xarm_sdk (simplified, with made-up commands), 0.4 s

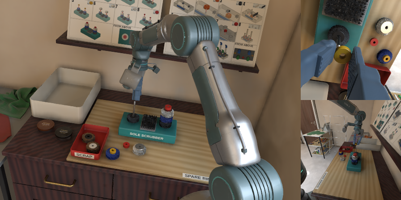R 621 273 206, -11 1 -99, -99 11 11, 24. Camera -409 270 855, 84 -5 -54, 1 -99 11
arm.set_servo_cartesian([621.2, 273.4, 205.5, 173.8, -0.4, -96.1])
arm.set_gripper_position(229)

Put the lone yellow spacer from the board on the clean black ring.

arm.set_servo_cartesian([627.9, 278.9, 189.1, 174.1, 0.0, -96.1])
arm.set_gripper_position(0)
